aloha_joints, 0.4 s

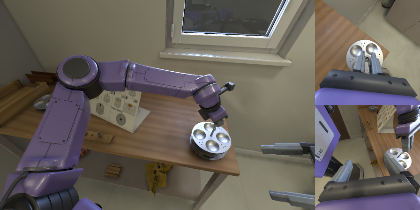R joints 139 81 59 128 129 74 -84, 364 -140 1091, -5 83 -56, 98 14 12, 94. L joints 122 25 66 97 90 56 8, 559 -17 1006, 37 -38 -85, -72 -69 0, 17. Torso joints 688. Base. Head 27 41. Camera 125 38 1412, 67 34 -66, 45 -89 0
[2.123, 0.440, 1.150, 1.697, 1.578, 0.978, 0.135, 0.19, 2.430, 1.422, 1.024, 2.236, 2.248, 1.289, -1.463, 1.00, 0.688, 0.000, 0.000, 0.000, 0.469, 0.722]

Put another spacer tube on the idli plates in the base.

[2.096, 0.408, 1.136, 1.666, 1.580, 0.988, 0.122, 0.17, 2.430, 1.422, 1.024, 2.236, 2.249, 1.288, -1.462, 1.00, 0.688, 0.000, 0.000, 0.000, 0.469, 0.722]
